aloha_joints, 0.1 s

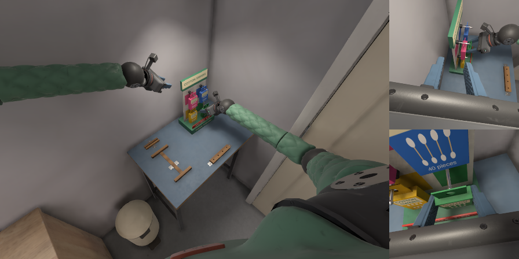R joints 21 42 -30 81 51 -32 -7, 898 -431 893, 74 25 -62, 33 -95 0, 57. L joints 90 23 -106 100 50 -29 28, 827 -179 1208, 44 -65 -61, -89 -37 -25, 36. Torso joints 938. Base. Head -23 49. Camera 138 -34 1693, 60 -25 -76, -39 -92 0
[1.575, 0.402, -1.849, 1.748, 0.872, -0.510, 0.494, 0.33, 0.371, 0.725, -0.525, 1.413, 0.888, -0.560, -0.115, 0.52, 0.938, 0.000, 0.000, 0.000, -0.396, 0.858]

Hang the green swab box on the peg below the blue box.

[1.575, 0.402, -1.849, 1.748, 0.873, -0.509, 0.494, 0.33, 0.403, 0.716, -0.540, 1.398, 0.876, -0.622, -0.101, 0.50, 0.938, 0.000, 0.000, 0.000, -0.397, 0.858]
